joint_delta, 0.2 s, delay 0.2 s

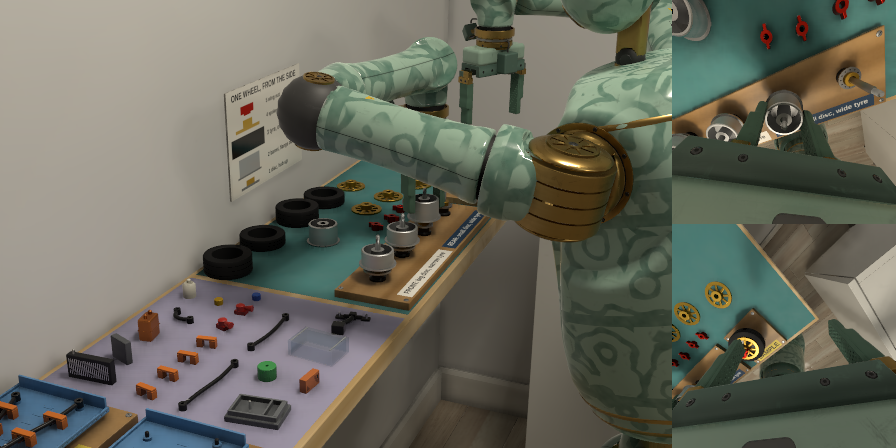R joints 138 61 -108 109 -111 118 -155, 482 -314 131, 0 0 -100, -32 -95 0, 110. L joints 116 16 -90 109 136 -108 102, 428 9 65, 0 0 -100, -43 -90 0, 44. Torso joints 196. Camera -272 1196 558, 55 -75 -36, -81 -59 -1

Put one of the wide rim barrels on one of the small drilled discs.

R500499500499500500500500 L494500497500491503500492
